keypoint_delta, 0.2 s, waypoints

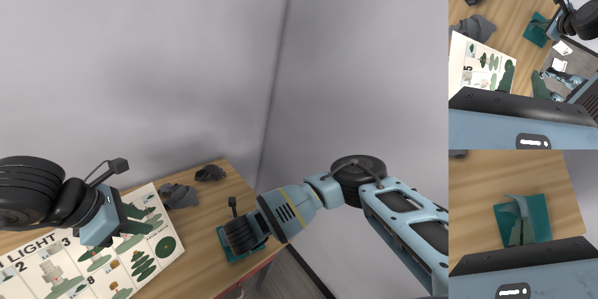R 47 560 299, 4 85 53, 91 -25 33, 3. L -191 338 194, 37 88 30, 65 -1 -76, 36. Base. Head -6 34. Camera 1452, 0 57 82, 100 0 0

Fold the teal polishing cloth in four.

R486511495513496505505497502 L500500500 B500500500
